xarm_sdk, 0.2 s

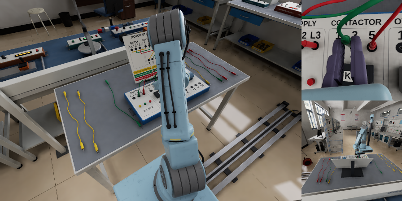R 536 -231 906, 78 14 -60, 18 -98 0, 10. Base. Head -32 49. Camera 6 144 1481, 56 -34 -76, -52 -85 0
arm.set_servo_cartesian([536.1, -231.3, 905.7, -179.9, -52.8, 10.1])
arm.set_gripper_position(124)
base.move(0.0, 0.0, 0.0)
head.move(-31.7, 49.2)

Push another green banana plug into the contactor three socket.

arm.set_servo_cartesian([535.8, -230.7, 898.5, -179.7, -52.8, 9.9])
arm.set_gripper_position(0)
